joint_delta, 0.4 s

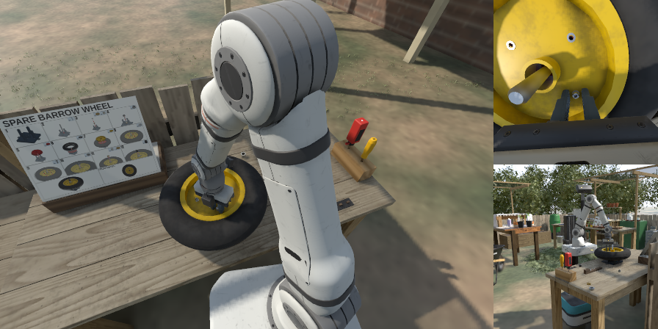R joints -31 20 134 0 26 63, 373 191 122, 0 0 -100, -53 -85 0, 20. Torso joints 528. Base. Head -7 49. Camera 1 140 757, 65 -8 -75, -13 -99 0

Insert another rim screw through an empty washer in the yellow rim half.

R500484498500518500501
